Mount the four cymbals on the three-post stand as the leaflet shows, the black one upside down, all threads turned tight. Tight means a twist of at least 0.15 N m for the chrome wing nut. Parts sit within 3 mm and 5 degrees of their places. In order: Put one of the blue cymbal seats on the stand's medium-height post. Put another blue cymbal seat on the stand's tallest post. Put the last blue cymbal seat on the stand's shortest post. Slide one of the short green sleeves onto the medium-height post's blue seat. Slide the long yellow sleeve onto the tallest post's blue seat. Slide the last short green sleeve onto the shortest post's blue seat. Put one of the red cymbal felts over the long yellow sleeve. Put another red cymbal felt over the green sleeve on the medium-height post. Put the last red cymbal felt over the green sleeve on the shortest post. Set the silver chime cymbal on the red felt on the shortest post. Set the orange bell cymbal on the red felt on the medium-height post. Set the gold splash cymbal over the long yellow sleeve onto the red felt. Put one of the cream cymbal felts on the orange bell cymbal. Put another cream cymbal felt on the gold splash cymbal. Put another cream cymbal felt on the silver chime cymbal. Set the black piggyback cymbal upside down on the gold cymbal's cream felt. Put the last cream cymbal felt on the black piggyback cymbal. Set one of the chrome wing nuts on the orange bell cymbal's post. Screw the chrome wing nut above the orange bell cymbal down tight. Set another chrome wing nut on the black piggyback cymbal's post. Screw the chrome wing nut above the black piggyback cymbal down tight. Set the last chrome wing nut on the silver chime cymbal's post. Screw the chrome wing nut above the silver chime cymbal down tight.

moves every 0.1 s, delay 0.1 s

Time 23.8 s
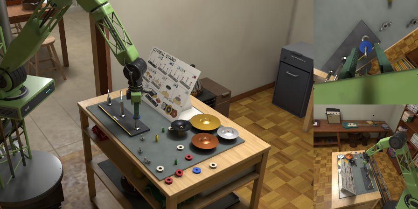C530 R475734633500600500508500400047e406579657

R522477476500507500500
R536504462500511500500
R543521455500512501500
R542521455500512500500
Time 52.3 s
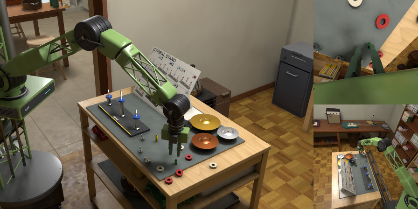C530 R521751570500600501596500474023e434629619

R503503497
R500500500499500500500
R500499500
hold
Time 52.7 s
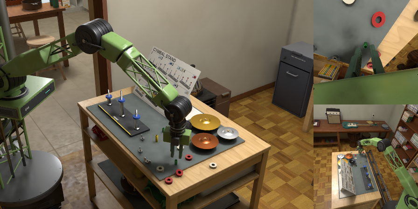C530 R521752569500600500596500473023e435630619

hold
hold
R499507500
R499513500
R500517500
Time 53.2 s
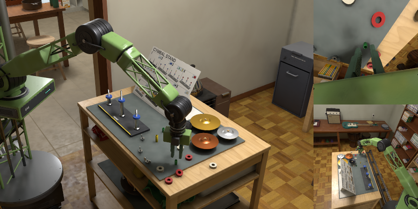C530 R521754569500600500596500473023e435631618

R500516500
R500515500
R500512500
R500507500
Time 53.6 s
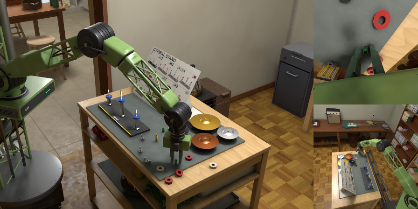C530 R521760569500600500596500473023e437635618

hold
R500500500
R500500500500500500483
hold
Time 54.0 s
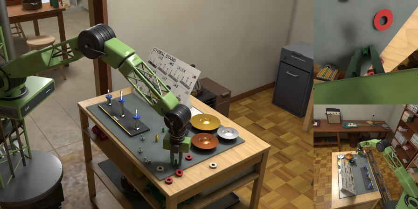C530 R521762569500600500596500473023e437635617

hold
hold
hold
hold
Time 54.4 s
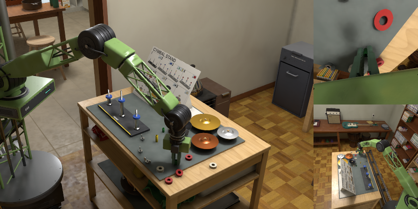C530 R521762569500600500596500473011e437635617

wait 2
R499490501
R497480504
R488472518
R478473532
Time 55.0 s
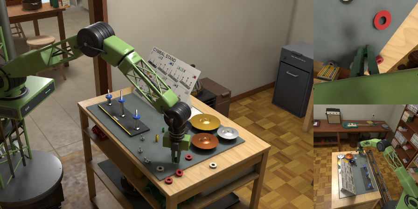C530 R521757570500600500596500473011e436632618

R471472542
R468475546
R466477548
R466477548
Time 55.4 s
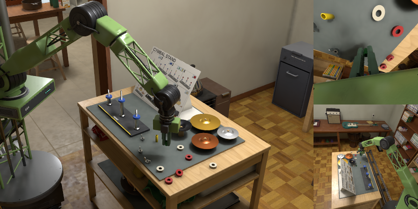C530 R507744589501600499596499473011e425606633

R466477548
R466477548
R466477548
R467477547
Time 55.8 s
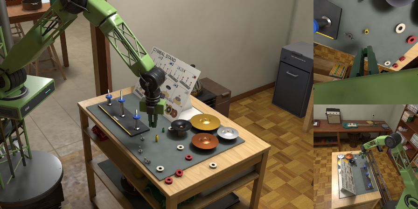C530 R492734610501600499596499473011e414589646

R468480546
R470485543
R478492532
R486498520
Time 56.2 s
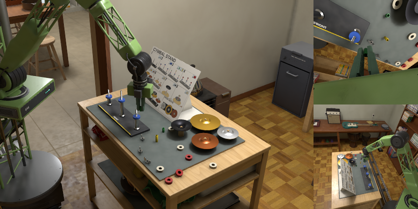C530 R479727628500600499596499473011e406579656

R493502510
R498501504
R500500501
R500500500
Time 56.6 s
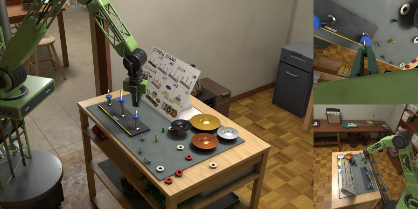C530 R475726633500600500596500473011e404576659

hold
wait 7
R499505500
R499511500
R500512499
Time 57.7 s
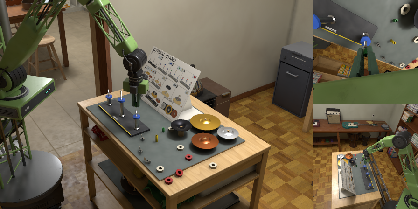C530 R475727633500600500596500473011e404577659

R500508499
R500504500
R500503500
hold
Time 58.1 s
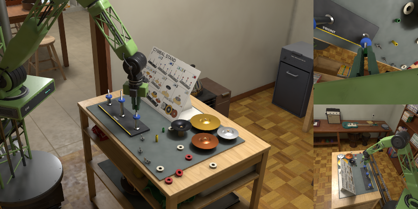C530 R475731633500600500596500473011e406578658

hold
R500507500
R500515500
R500519500
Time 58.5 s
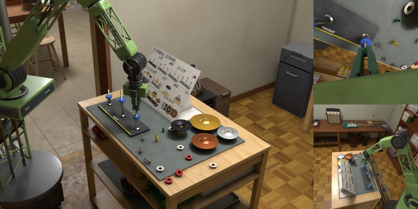C530 R475733633500600500596500473011e408580657

R500517500
R500512500
R500506500500500500510
R500500500500500500509
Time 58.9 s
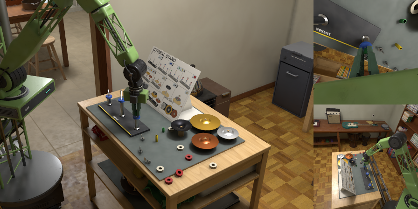C530 R475740633500600500596500473011e411583656

hold
R500500500
hold
hold
R500491500
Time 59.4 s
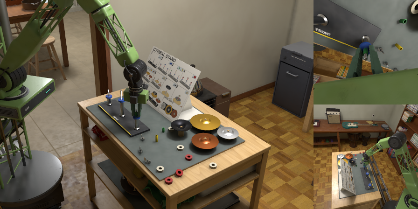C530 R475740633500600500596500473020e411583656

R500481499500500500504
R502468497
R508465493
R520483482
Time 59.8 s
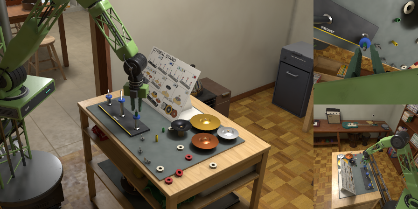C530 R476729632500600500596500473024e406579658

R532510471
R536530467
R532535470
R529537474
